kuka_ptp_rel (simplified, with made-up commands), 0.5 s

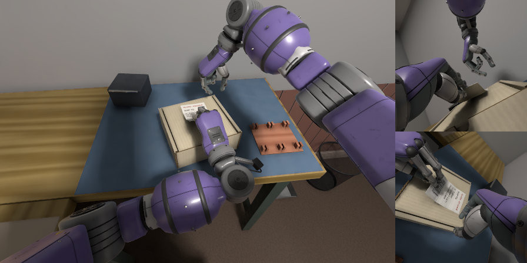R joints 84 20 -51 52 75 -91 -66, 585 -136 145, 8 -24 -97, 1 97 -24, 13, tips 15 27 124, 15 66 125, 7 43 74, -10 40 66. L joints 46 1 -80 92 -63 -96 82, 475 -75 126, 84 21 -50, -48 -12 -87, 0, tips 15 -40 123, 25 -48 125, 7 -51 125, -10 -43 56. Torso joints 524. Base. Camera 100 -10 494, 66 -9 -75, -13 -99 0

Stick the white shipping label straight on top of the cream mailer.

R: GRIP(13.3)
L: PTP_REL {A1 -0.08, A2 -1.30, A3 0.34, A4 -1.66, A5 -0.50, A6 -0.99, A7 -0.03}
L: SET_thumb({thumb_x 1.2, thumb_y -0.6, thumb_z -0.5})
L: SET_middle({middle_x 0.0, middle_y 1.1, middle_z -0.8})
